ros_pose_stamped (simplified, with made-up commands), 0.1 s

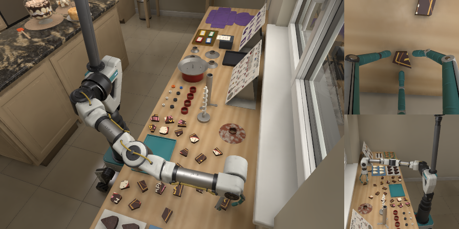R 761 -343 30, 0 0 -100, 44 90 0, 59, tips 0 -36 200, 31 18 199, -32 18 200. Base. Camera 703 -763 1002, -25 65 -72, 95 31 -5
pose: {position: {x: 0.7612, y: -0.3433, z: 0.0296}, orientation: {x: -0.227, y: -0.974, z: 0.001, w: 0.002}}
gripper: {position: 0.0593}
thumb: {thumb_x: 0.0000, thumb_y: -0.0359, thumb_z: 0.1998}
index: {index_x: 0.0311, index_y: 0.0180, index_z: 0.1994}
middle: {middle_x: -0.0316, middle_y: 0.0181, middle_z: 0.2000}
base: {forward: 0.0000, left: 0.0000, turn_left: 0.000}

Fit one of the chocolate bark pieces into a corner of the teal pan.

pose: {position: {x: 0.7618, y: -0.3437, z: 0.0229}, orientation: {x: -0.228, y: -0.974, z: 0.001, w: 0.002}}
gripper: {position: 0.0595}
index: {index_x: 0.0312, index_y: 0.0179, index_z: 0.1994}
middle: {middle_x: -0.0318, middle_y: 0.0181, middle_z: 0.2000}
